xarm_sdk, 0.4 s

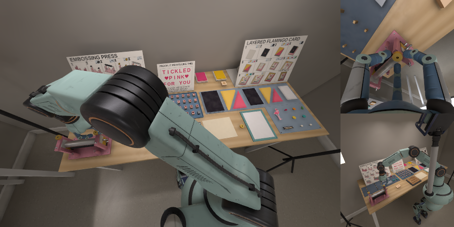R 284 538 144, -1 0 -100, -98 -21 1, 31, tips 0 -24 147, 20 12 146, -20 12 146. Base. Camera 37 201 694, 47 -7 -88, -14 -99 0
arm.set_servo_cartesian([284.4, 537.8, 143.9, 179.3, -0.1, -77.6])
arm.set_gripper_position(187)
arm.move_thumb(0.0, -24.0, 146.6)
arm.move_index(20.1, 11.9, 146.3)
arm.move_middle(-20.2, 12.0, 146.3)
base.move(0.0, 0.0, 0.0)

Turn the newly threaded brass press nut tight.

arm.set_servo_cartesian([284.9, 537.4, 136.6, 179.5, 0.3, -37.2])
arm.set_gripper_position(188)
arm.move_thumb(0.0, -23.1, 146.8)
arm.move_index(20.2, 11.4, 147.1)
arm.move_middle(-20.3, 11.3, 146.6)
